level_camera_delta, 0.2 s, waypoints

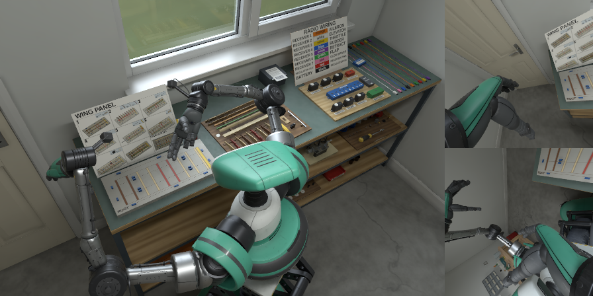R -105 799 719, -4 -15 -99, -43 90 -11, 96, tips 15 -12 123, 24 105 124, 6 106 125, -10 40 66, -21 39 60. L -397 835 594, 0 100 0, 84 0 -55, 96, tips 15 12 123, 21 -106 124, 4 -106 125, -13 -107 122, -28 -104 102. Base. Camera 2106, 3 75 66, 100 -4 0

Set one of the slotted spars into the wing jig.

R484448527449515469500t500500500i499500500m500500500r500500500l500500500 L501500500500500500500 B500501500
